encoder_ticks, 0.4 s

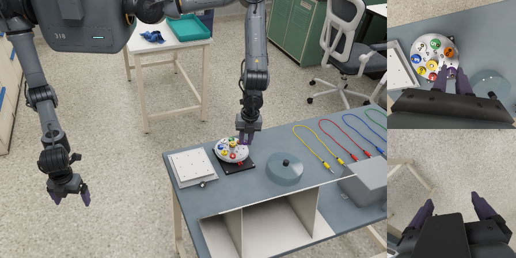R joints 15 -8 -32 79 11 -96 21, 463 -2 857, 0 0 -100, 0 -100 0, 94. L joints 22 106 -79 106 -33 1 94, 174 611 911, 0 0 -100, -1 100 0, 24. Torso joints 534. Base. Camera 1034 444 1717, -75 -4 -66, -6 100 1
2215,1958,1688,2946,2176,959,2290,94,2298,3250,1147,3254,1677,2059,3112,24,534,0,0,2048

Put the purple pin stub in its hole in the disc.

2215,1958,1689,2947,2176,959,2290,94,2291,3231,1136,3239,1693,2052,3108,0,534,0,0,2048
